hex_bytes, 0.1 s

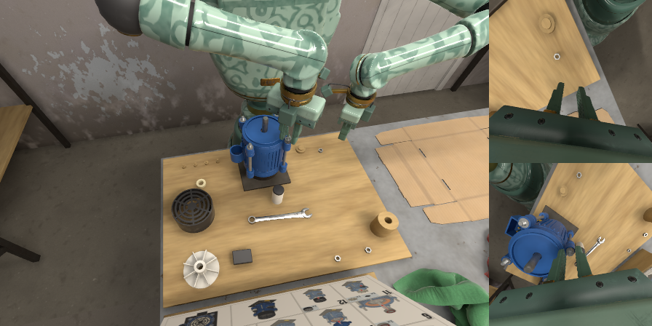R 97 465 414, 0 100 0, 86 0 -52, 19. L 286 576 525, 1 100 0, 54 -1 84, 25. Base. Camera 1483, -2 81 59, 100 2 0

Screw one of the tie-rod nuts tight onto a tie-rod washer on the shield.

8018058077FC7FE559D3D800800800800800800C4A800800800
